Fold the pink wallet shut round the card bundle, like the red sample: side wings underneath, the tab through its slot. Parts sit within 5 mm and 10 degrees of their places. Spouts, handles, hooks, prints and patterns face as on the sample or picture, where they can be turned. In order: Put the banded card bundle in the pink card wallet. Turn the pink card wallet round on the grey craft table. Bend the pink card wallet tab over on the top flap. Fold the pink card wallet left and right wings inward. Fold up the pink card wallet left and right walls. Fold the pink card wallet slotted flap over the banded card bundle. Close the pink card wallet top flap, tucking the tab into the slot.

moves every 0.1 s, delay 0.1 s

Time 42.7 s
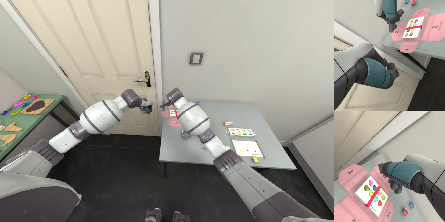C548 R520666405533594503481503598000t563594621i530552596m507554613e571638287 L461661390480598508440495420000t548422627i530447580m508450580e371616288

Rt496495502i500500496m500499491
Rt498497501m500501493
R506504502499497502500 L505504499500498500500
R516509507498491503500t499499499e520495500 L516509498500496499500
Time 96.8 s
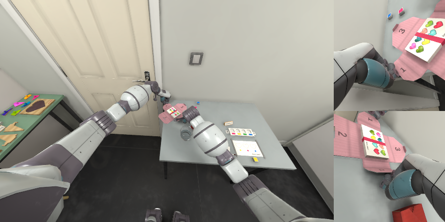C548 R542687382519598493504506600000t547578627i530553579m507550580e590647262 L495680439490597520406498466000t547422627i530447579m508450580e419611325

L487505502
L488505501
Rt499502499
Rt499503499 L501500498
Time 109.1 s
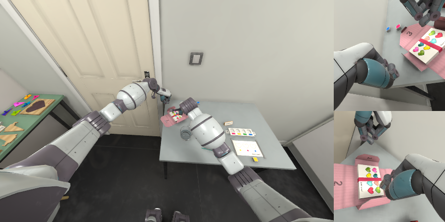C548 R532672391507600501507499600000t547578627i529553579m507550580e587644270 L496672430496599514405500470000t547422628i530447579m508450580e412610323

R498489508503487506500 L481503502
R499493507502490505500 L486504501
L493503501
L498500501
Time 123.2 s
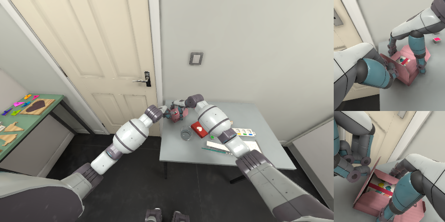C548 R521681403489599497446497584112t521490653i530622655m506624654e595632284 L503673384536593503509500400000t547420626i530446579m508450580e406647274

L515510497498491482500
L513509494497491482500i500501501
L513509492496492483500
L511506494497493485500t499495497
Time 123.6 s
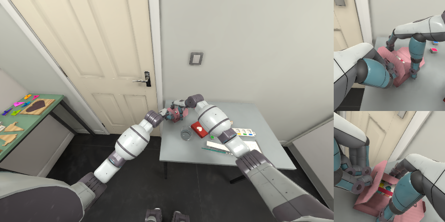C548 R521681403489599497446497584112t520490653i530622655m506624654e595632284 L510676383558581505521492402000t546420625i529446579m508450580e412652265

L509504496498495489500i500500501
hold
hold
Li500501500
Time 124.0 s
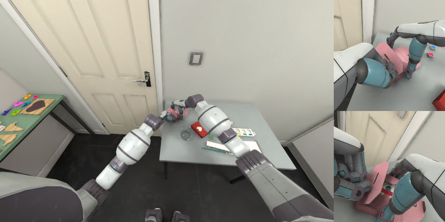C548 R521681403489599497446497584112t520490653i530622655m506624654e595632284 L513677381567574507525486404000t547420625i529446579m508450580e415655259

L501501500
Rt501501500 Li500501500
Rm500499500 L502501500i500500501
Rt500499500m500501500 L503501500500499500500t499496498i500500501
Ri500501500 L505501500i499500500
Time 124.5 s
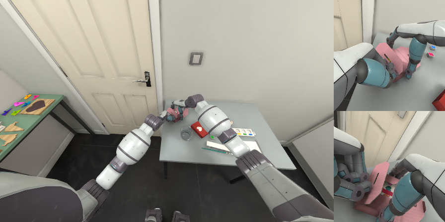C548 R521681403489599497446497584112t520490653i530622655m506624654e595632284 L513677381567574507525487404000t547420625i529445579m508450580e416655259

Rt500499500i500502500m500502500 L506501500499498500500i500501501
Rt501499500i500502500 L506502501i500501501
Rt501498499i500503499m500503500 Li500501501
Rt501498499 L502501500
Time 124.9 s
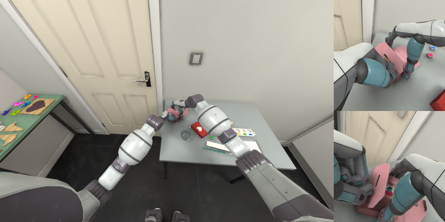C548 R521681403489599497446497584116t520488652i530625655m505625654e595632284 L515677381567573508527486405000t547420626i529445579m508450580e419656258

Ri500502500
Rt500499500 Lt498496498
hold
hold
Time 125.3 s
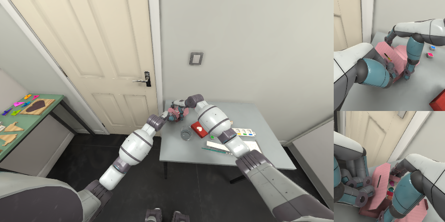C548 R521681403489599497447497584119t520486651i530627654m505628654e595632284 L516677381567574508527486405000t547420626i529445579m508450580e419656258

hold
Rt501500500i500498500m500496500 Lt499497497
R500501500t501504501m500498500
Rt501508502i500496501m500497500
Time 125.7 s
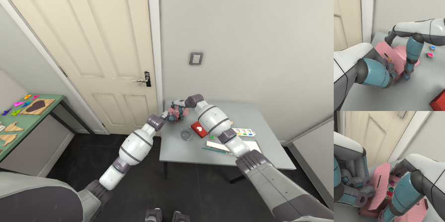C548 R521681403489599497447497584119t520485651i530625655m505627654e595632284 L516678381567574508527486405000t546420626i529445579m508450580e419656258

R500501500t501510503i500495502
Rt500507502i500496502m500497501
R500501500t500507502i500494500m501493501
Rt500507502i500494500m501493501 L503501500500497500500
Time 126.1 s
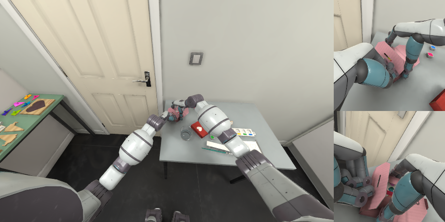C548 R521681403489599497447497584111t521492653i530621656m505626655e595632284 L516678381567574508527486405000t546420626i529445579m508450580e419656258

Ri500497499 L507502500500493500500
Rt500504501i500500499m500497500 L510503501500492500500
Rm500498500 L512504503t498497499
L511504505e509501505
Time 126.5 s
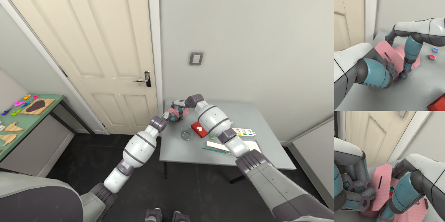C548 R521681403490599496446498584109t520492653i530619655m506624655e595632284 L518678382567573513534486407000t546420625i529445579m508450580e425658256

Rt502502501m500498500 L510505505t499497499e501498510
Rt504501500i500501500m500498500 L508506504e498498510
Rt506500500 Li499501501e499498507
R497502499t504501501m501497500 Lt500498501
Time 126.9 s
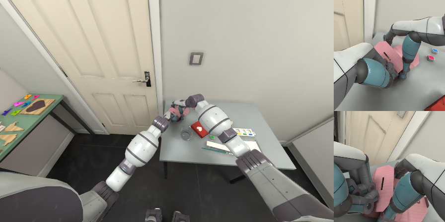C548 R522681403489599496446497584113t517490652i530621655m505626654e595631285 L521679383567573515536487408000t546419624i529445579m508450580e426658257

Li500501500
Rt503504502i500499501 Lt500499502i501500500
Rt505505502i500498501m501495501
R498501500499501503500i500497501 L503503501t500499503i500500499
